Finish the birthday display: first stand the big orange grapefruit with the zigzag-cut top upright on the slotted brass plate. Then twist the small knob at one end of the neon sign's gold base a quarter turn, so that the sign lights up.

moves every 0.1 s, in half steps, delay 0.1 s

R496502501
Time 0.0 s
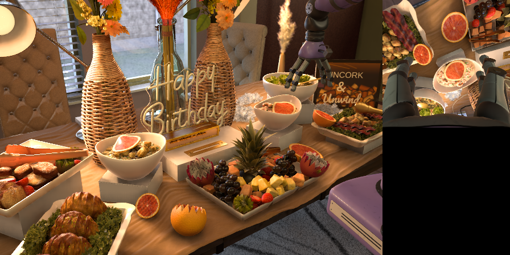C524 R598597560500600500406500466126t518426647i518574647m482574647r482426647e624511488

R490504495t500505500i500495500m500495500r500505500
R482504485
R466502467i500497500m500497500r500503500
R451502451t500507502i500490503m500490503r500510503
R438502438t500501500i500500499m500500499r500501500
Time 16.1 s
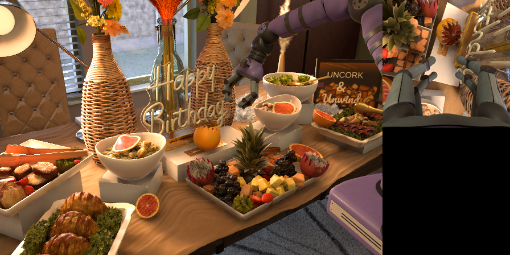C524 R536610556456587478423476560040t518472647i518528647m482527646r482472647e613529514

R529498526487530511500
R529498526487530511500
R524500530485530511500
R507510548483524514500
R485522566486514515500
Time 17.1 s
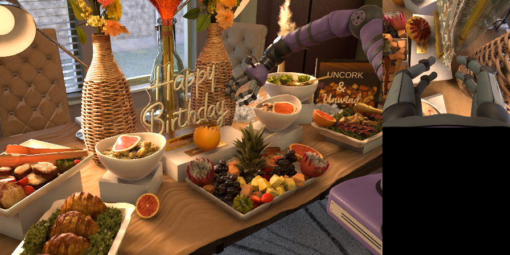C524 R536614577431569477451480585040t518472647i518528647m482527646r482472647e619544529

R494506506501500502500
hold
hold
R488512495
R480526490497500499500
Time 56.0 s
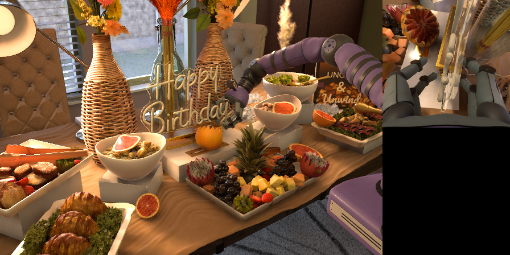C524 R522634568439567459436488576056t518456647i518528647m482515647r482472645e606563535

R491508505504514507500r500500502
R493508504504514505500
R495508504503510503500
hold
hold
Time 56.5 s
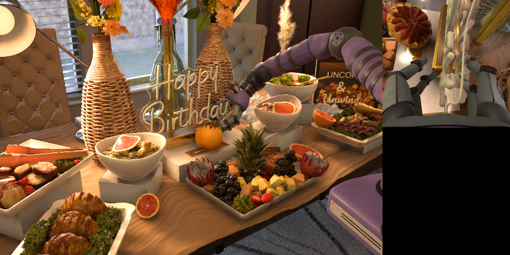C524 R521635568432566468444482581056t518456647i518527646m482515647r482472646e610559535

Ri500492500m500491499r500508500
Ri500493501m500490498r500506502
Ri500493501r500506502
Ri500492500m500495498r500506501
R495504504r500506501
Rm500495497r500506501
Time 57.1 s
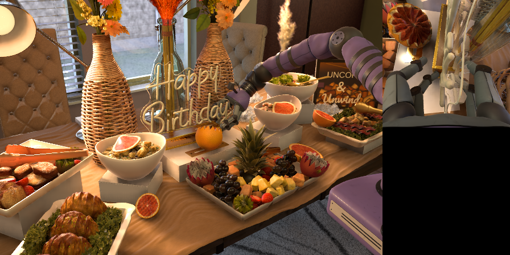C524 R521635568432566467444483581047t518456647i518518647m482507645r482477649e610559535

Rm500493497r500507501
Rm500492497r500508500
Rm500491496
Rm500490496
Rm500489495
hold
R497508503
R497516503
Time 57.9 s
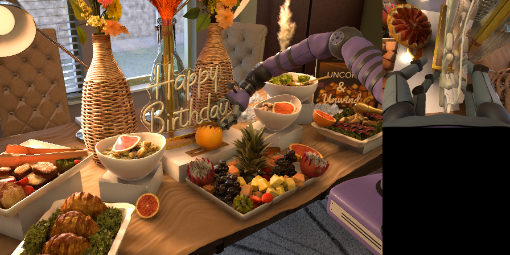C524 R521635568432566467444483581044t518456647i518515647m482505645r482478651e610559535

R497524503
R497524503m500499499r500505499
hold
R497522505m500498498
Rm500495497
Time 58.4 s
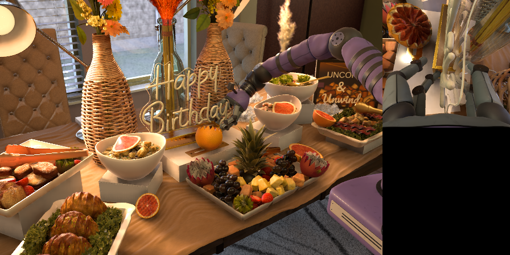C524 R521635568432566467444483581044t518456647i518515647m482507645r482480650e609559535

R498522507m500492496
R498526507m500490495
R498530507
R498532507
Rm500497500
Rm500495500
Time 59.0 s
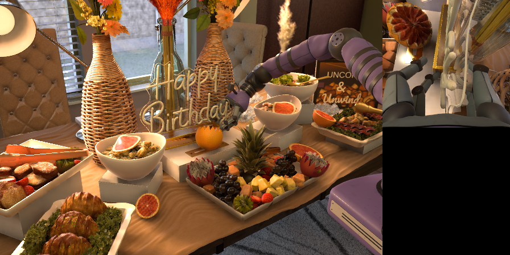C524 R521636568432565467444483581044t518456647i518515647m482507644r482479650e609560535

Rm500493499
Ri500499500m500491498r500502500
Ri500497500m500489496
Ri500496499m500487494
hold
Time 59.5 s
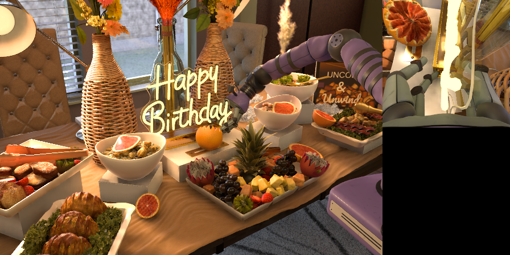C524 R521637568432566467444483581043t518456647i518515647m482507646r482475651e609560535

R497522503
R497526503
Ri500501500m500497497
R497526503
Rm500496497
Rm500492496
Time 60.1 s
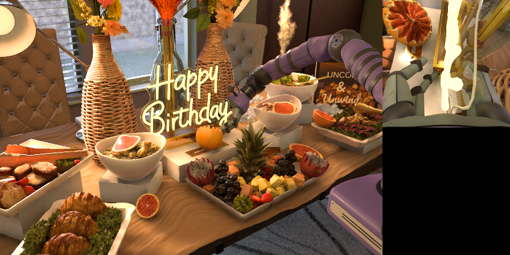C524 R521638568432565467444483581044t518456647i518516646m482508646r482476650e609561536

R496526506i500498500m500489494r500493500
Ri500497500m500487494r500490500
Ri500496501r500490500
Ri500498501r500487501
Rm500489496
Rm500490496r500493502
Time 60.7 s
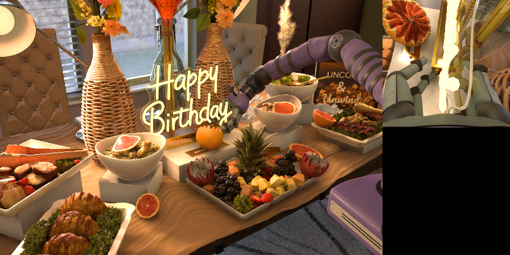C524 R520638569431565467444482581041t518456647i518512646m482504644r482470649e609561536

hold
hold
hold
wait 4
R497514499
R497504499
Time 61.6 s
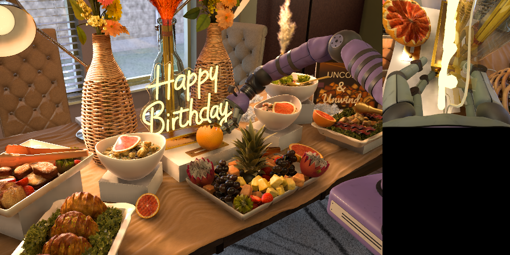C524 R520638569431565467444482581041t518456647i518512646m482503644r482468650e610561536

R498496501m500503501r500497501
R501492504i500502501m500507502r500502500
R499490504m500510503r500502500
R497494505m500505501
R497498503m500500499r500502500
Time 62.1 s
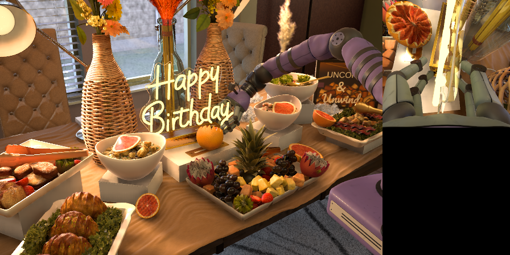C524 R521636568432566467444483581041t518456647i518512647m482506645r482464651e610559535

Rm500497499
hold
hold
Ri500502500r500513498
Rr500514498
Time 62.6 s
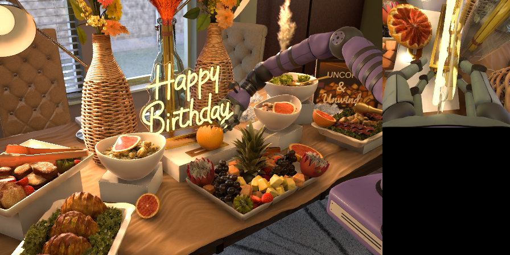C524 R521635568432566467444483581041t518456647i518512647m482505644r482465651e610559535

Rr500514498
Rm500499500r500514497
Rm500498500r500514496
Rm500496499r500514496
Rm500494498r500513496
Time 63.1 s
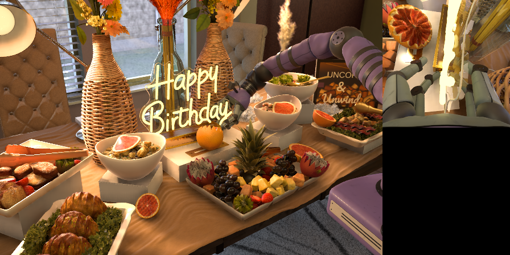C524 R521635568432566467444483581043t518456647i518515647m482507645r482480648e610558535

Rm500491496
Ri500499499m500488495
hold
hold
R497522503
R497534503
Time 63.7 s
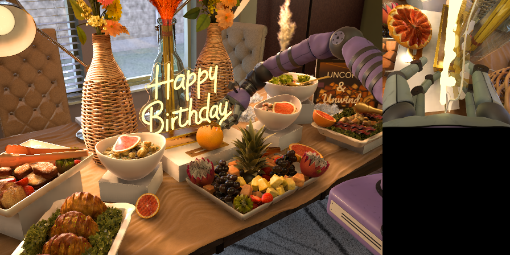C524 R521635568432565467444483581044t518456647i518516647m482507646r482481648e610559535

R497536505i500499500m500496498r500507498
Ri500497500m500493497
Ri500495500m500492496
Ri500492499
Ri500492498m500493496r500512497
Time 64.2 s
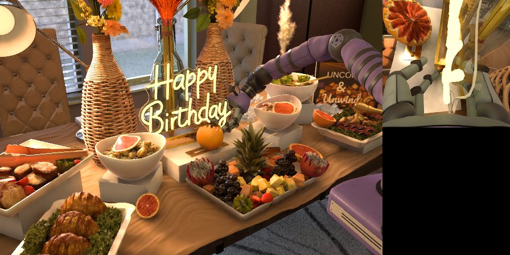C524 R522637569432566467444483581045t518456647i518517648m482509646r482477648e610560536

R494518502i500492498r500513497
R494522502
hold
Ri500494499
hold
hold
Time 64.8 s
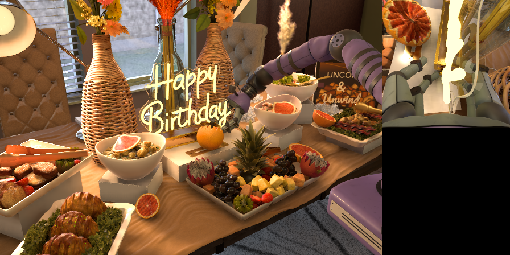C524 R521638569431565467444482581045t518456647i518517648m482509645r482477648e610561536

Ri500499500m500499500r500491500
hold
Ri500500501r500491500
Ri500501501m500500499r500493500
Rr500499500
Rr500502500
